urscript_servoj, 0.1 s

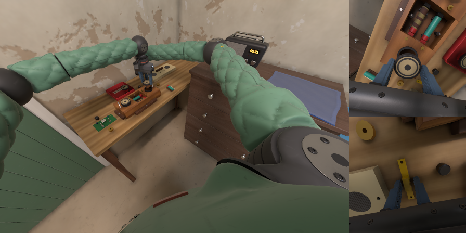R joints 90 31 -102 69 -86 79 -165, 976 -228 17, 0 0 -100, -38 93 0, 26. L joints 91 7 -91 80 90 -89 22, 806 -201 120, 0 0 -100, 78 63 0, 55. Torso joints 590. Base. Head -28 49. Camera 135 -40 545, 57 -31 -76, -48 -88 0
servoj([1.5701, 0.5468, -1.7781, 1.2041, -1.5053, 1.3703, -2.8759]) # right
rq_move(195) # right
servoj([1.5837, 0.1169, -1.5905, 1.3920, 1.5756, -1.5488, 0.3862]) # left
rq_move(128) # left
set_torso([0.590])
set_base([0.000, 0.000, 0.0000])
set_head([-0.4969, 0.8479])

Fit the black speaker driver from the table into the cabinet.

servoj([1.5699, 0.5465, -1.7781, 1.2033, -1.5051, 1.3704, -2.8763]) # right
servoj([1.5788, 0.1162, -1.5926, 1.3905, 1.5715, -1.5455, 0.3853]) # left
rq_move(151) # left
